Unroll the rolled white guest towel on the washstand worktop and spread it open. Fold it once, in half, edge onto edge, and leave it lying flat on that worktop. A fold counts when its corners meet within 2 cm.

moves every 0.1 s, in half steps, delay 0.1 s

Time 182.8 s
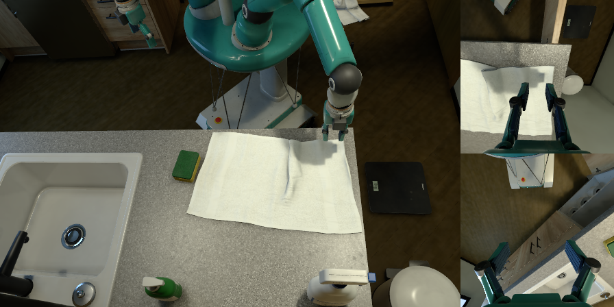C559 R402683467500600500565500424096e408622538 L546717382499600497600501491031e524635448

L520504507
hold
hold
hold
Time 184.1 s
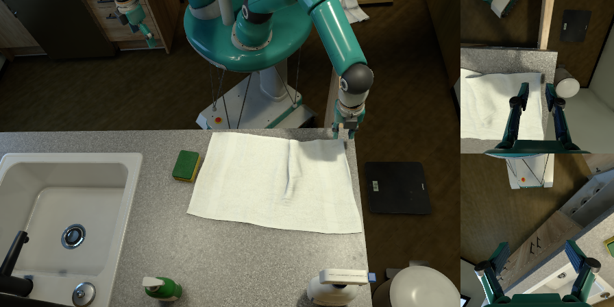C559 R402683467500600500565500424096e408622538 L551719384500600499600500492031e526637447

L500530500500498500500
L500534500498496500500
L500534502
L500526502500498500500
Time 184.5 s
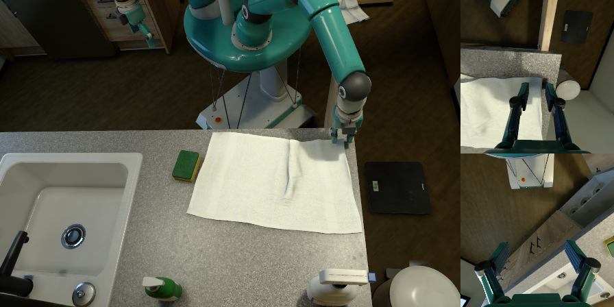C559 R402683467500600500565500424096e408622538 L551726384500600500600500494031e527639445

L500518500
L500508500500498500500
hold
R502498500
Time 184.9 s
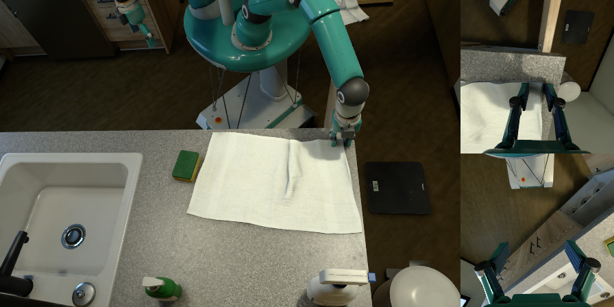C559 R402683467500600500565500424096e408622538 L551730384500600500600500496031e527640444

L500502500500500500469
hold
hold
hold
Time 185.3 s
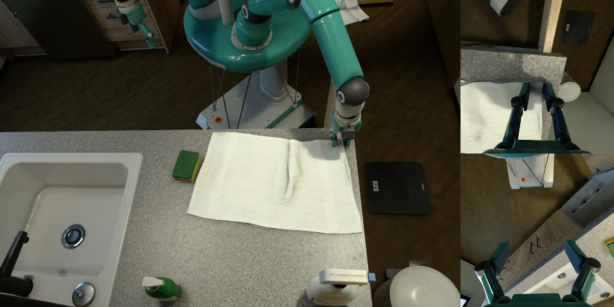C559 R402683467500600500565500424096e408622538 L551730384500600499600500496023e527640444

hold
hold
hold
hold
hold
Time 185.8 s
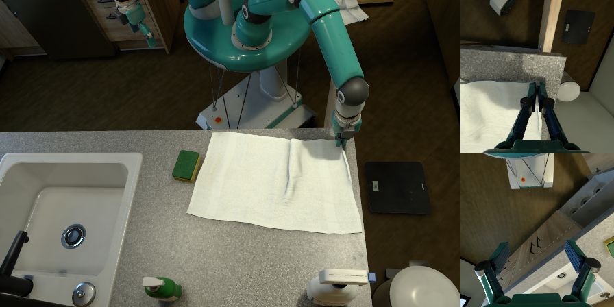C559 R402683467500600500565500424096e408622538 L551730384500600499600500496003e527640444

L510496498502502504500
L524488497502504508500
L544480495500506514500
L560474496497506518500
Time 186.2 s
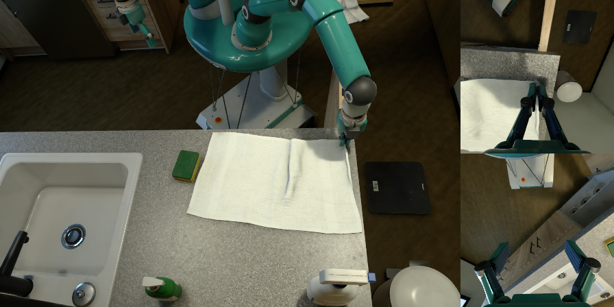C559 R402683467500600500565500424096e408622538 L555729383496600500600504494003e529642444

L572482496493506518500
L576498496491506516500
L572508498490506510500
L562512502490504506500
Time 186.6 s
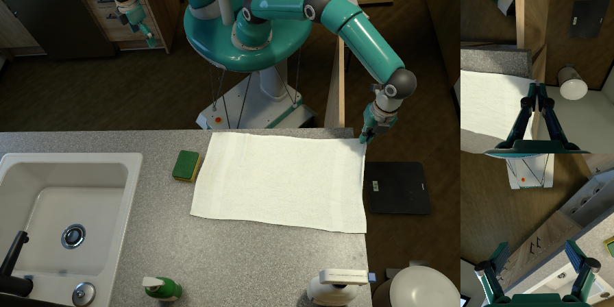C559 R402683467500600500565500424096e408622538 L570727382483598496598517489003e538651442

L544508505492502502500
L526506505494502498500
L512502502
hold
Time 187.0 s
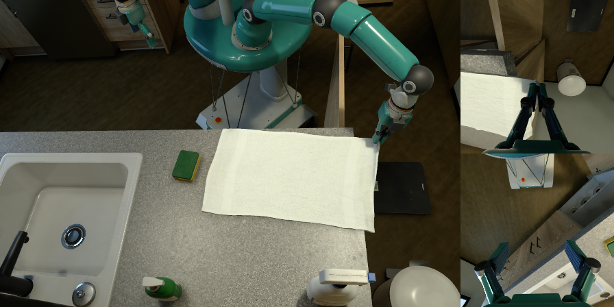C559 R402683467500600500565500424096e408622538 L579729383482598491598517486003e544657443

hold
hold
hold
hold
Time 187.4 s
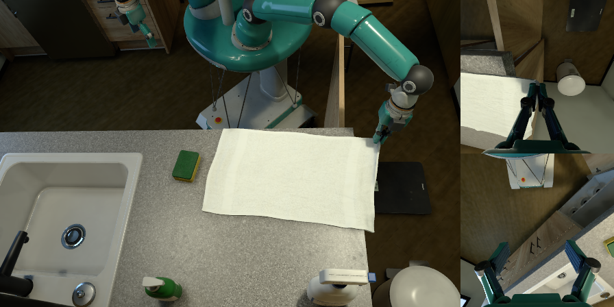C559 R402683467500600500565500424096e408622538 L579729383482598491598516486003e544657443

hold
hold
L494484498498500504500
L484468495496500506500
L470444495496500510500
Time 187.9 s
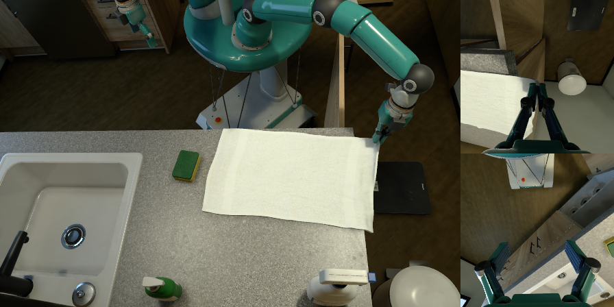C559 R402683467500600500565500424096e408622538 L578727383481598490597518486003e544657443

L456424493494500514500
L452414492491500516500
L448414492491502516500
L440422492494502512500
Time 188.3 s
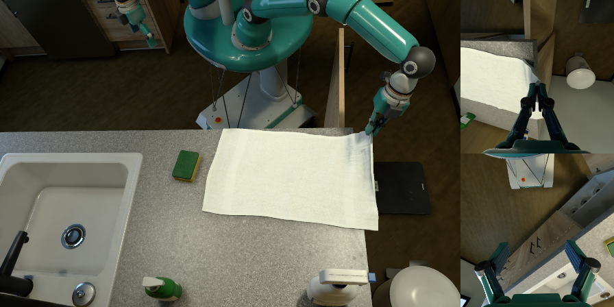C559 R402683467500600500565500424096e408622538 L569711381472595485595526485003e541649446

L430434492496500504500
L418450495496498492500
L410462497497498484500
L404470497499500480500
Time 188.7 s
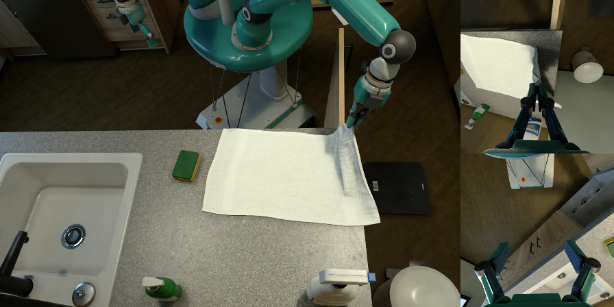C559 R402683467500600500565500424096e408622538 L552698380473594481596524485003e532637450

L404472497499500478500
L404472497499498478500
L404474499499498478500
L406480503499500478500
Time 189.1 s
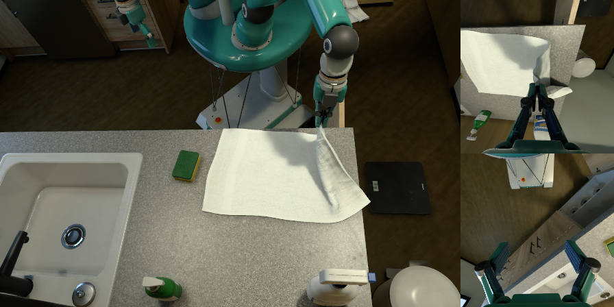C559 R402683467500600500565500424096e409622538 L530692379490597480599507485003e519625458

L406490509499500478500
L407502519501498476500
L409510527503498474500
L409516529503498476500
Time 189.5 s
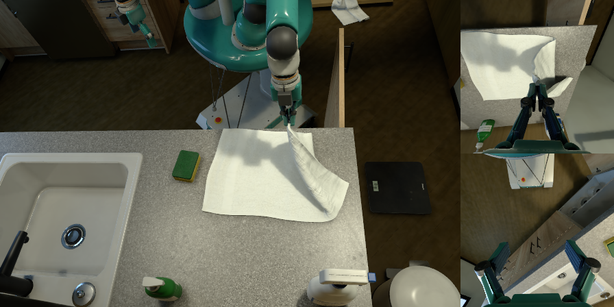C559 R402683467500600500565500424096e409622538 L509692382508598480598489486003e513620463

L409518531503498476500
L409520533503498474500
L409522533503498474500
L417528531505498478500
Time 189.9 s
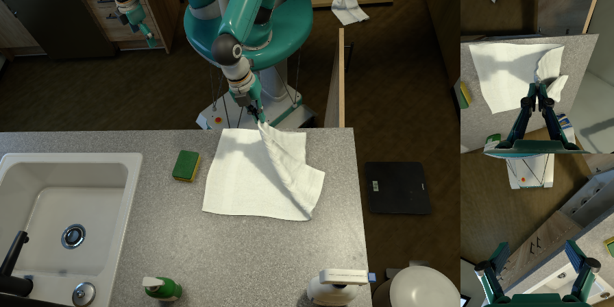C559 R402683467500600500565500424096e409622538 L489696389527594482594470486003e506620461

L425534532507496482500
L435544534506496486500
L443550534508498488500
L451552532508498490500
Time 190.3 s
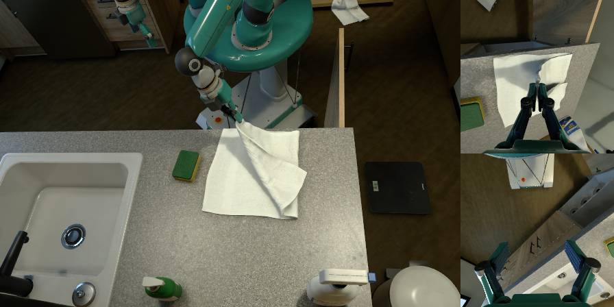C559 R402683467500600500565500424096e408622538 L473705396540591487590458487003e495623454

L455548529508498490500
L465536521506498494500
L477522515504498496500
L492508510
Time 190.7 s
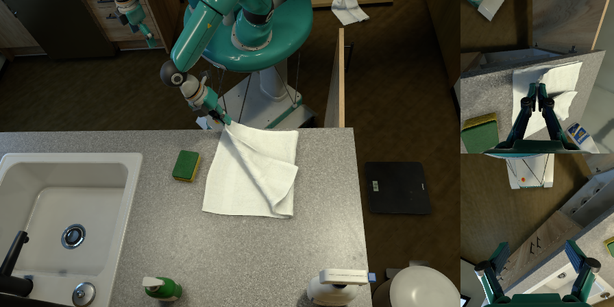C559 R402683467500600500565500424096e409622538 L464715401546588492587453486003e485628449

L498500504
hold
hold
hold
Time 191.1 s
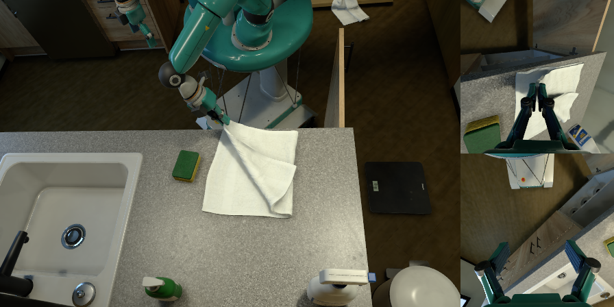C559 R402683467500600500565500424096e408622538 L463716402547588493587453486003e483629448

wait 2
L500510500502500498500
L498524502
L498538504504502496500
L498546504504502496500
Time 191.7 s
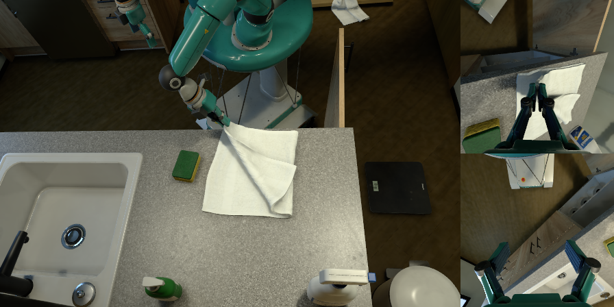C559 R402683467500600500565500424096e408622538 L463718402547588494587452485003e482631447

L498542504502500496500
L498530504502500496510
L498512502502500498506
L500498500500500500513
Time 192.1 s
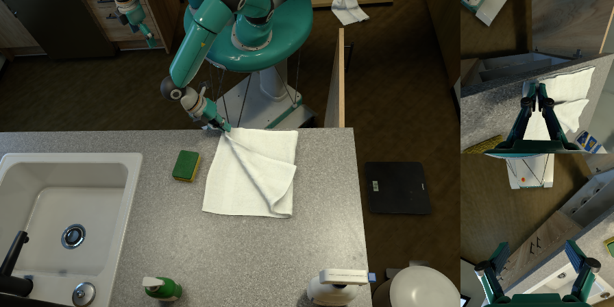C559 R402683467500600500565500424096e408622538 L462728403550586496585450483003e478635443

L502490502
L500490502500500500517
L500490500
L500490500
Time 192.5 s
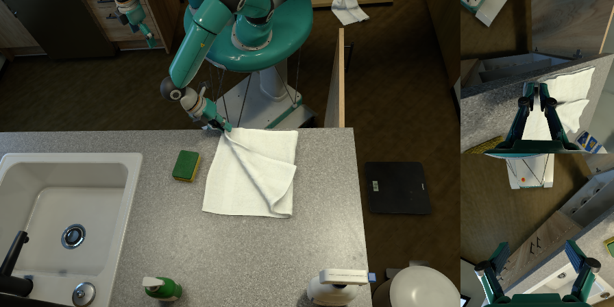C559 R402683467500600500565500424096e408622538 L462727403550586496585450483014e478635443

L498478502
L494464502
L492448498498498502500
L496436494498494504500
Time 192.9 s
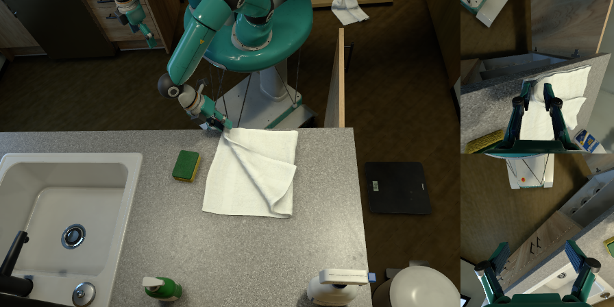C559 R402683467500600500565500424096e408622538 L461723403550586496585450483024e479634444

L516444487494488508500
L537462475490480512503
L553476468488476514500
L559484464487472516500
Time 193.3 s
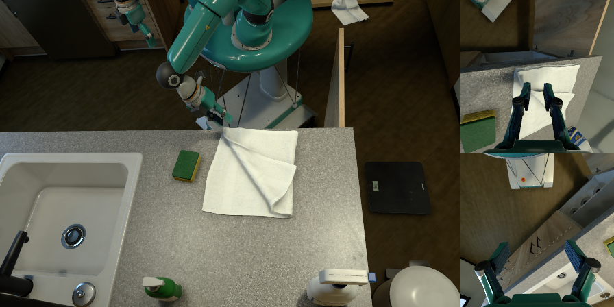C559 R402683467500600500565500424096e408622538 L464712399545589496589454494024e485629448

L563486464485470516500
L563486462485472516500
L563488464485472516500
L561488464485472516500
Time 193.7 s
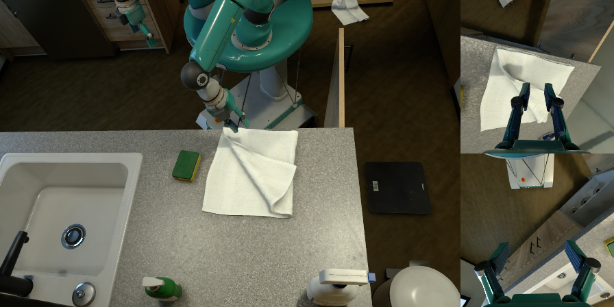C559 R402683467500600500565500424096e408622538 L478709391535593496592466518027e495627449

L561488462485472516500
L561490460486470514503
L557500460488468512500
L551508460490468512500
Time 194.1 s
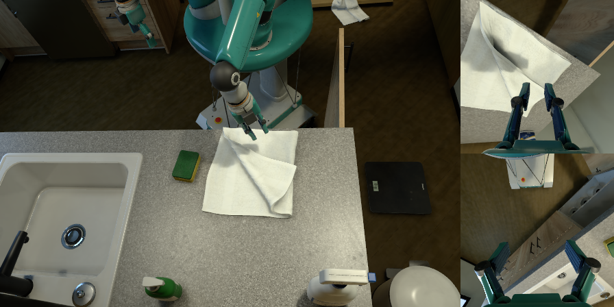C559 R402683467500600500565500424096e408622538 L491707383525596492589480541028e502627450

L549514458492468510500
L549516456492468508500
L549518456492466508500
L547518456492466510500
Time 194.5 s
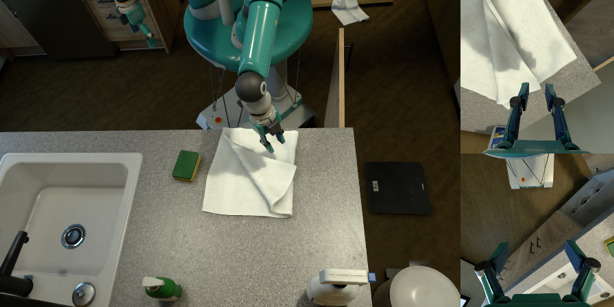C559 R402683467500600500565500424096e408622538 L503710373520598491577490563030e505631445

L545518457494468508500
L541516461494470508500
L531512471494478506500
L523506483496486504500
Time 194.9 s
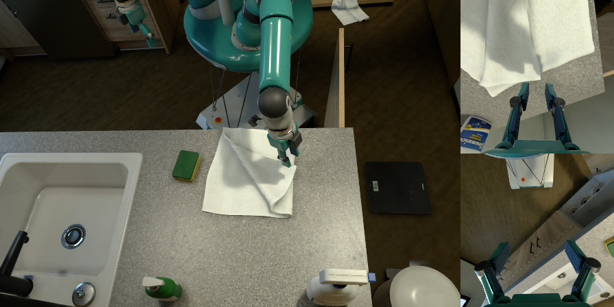C559 R402683467500600500565500424096e408622538 L512715364515598491559498581030e508639438

L512502492
hold
hold
hold
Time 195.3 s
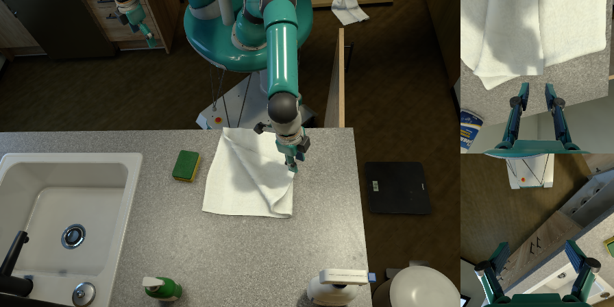C559 R402683467500600500565500424096e408622538 L515716361514599491554500584030e509641437

L498504502500498500500
L494514504
L492524506500498502500
L492532508502498502500
